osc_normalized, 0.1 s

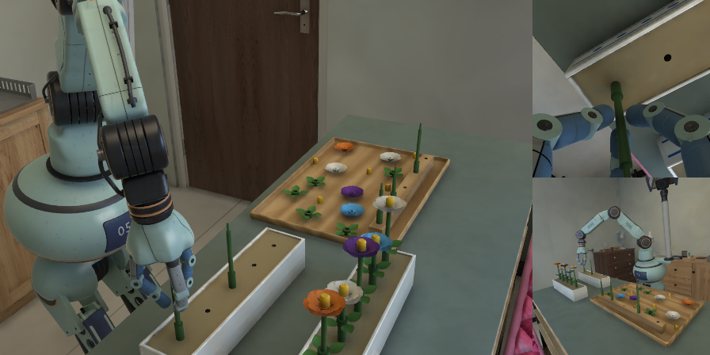R 454 -322 145, 9 5 -99, 87 48 10, 12, tips 0 -15 146, 12 6 146, -12 6 146. Base. Camera 910 -841 699, -43 77 -46, 88 48 -3

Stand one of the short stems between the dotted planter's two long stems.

[0.003, -0.002, 0.139, 0.000, 0.000, 0.000, 0.74, 0.000, 0.000, 0.000, 0.003, 0.007, -0.002, 0.000, 0.000, 0.000, 0.000, 0.000, 0.000]
